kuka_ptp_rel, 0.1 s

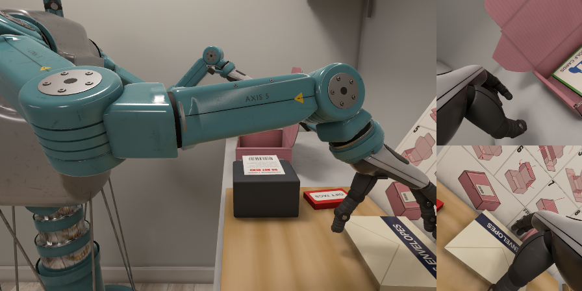R joints 67 54 -51 69 54 -60 26, 636 -476 880, 0 0 -100, 97 -26 0, 96, tips 15 -19 119, 21 112 120, 4 113 121. L joints 55 19 -17 96 32 -90 3, 623 200 966, 10 -3 -99, -94 34 -11, 28, tips 15 -17 124, 15 -76 125, 6 -44 75. Torso joints 259. Base. Camera 345 -780 1118, 16 95 -28, 98 -17 -4

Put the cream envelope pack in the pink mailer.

R: PTP_REL {A1 -0.34, A2 0.00, A3 -0.01, A4 0.01, A5 -0.11, A6 0.33, A7 0.12}
R: SET_thumb({thumb_x 0.0, thumb_y -4.6, thumb_z -2.3})
R: SET_index({index_x 0.0, index_y 5.7, index_z -3.9})
R: SET_middle({middle_x 0.0, middle_y 5.4, middle_z -4.0})
L: GRIP(27.7)
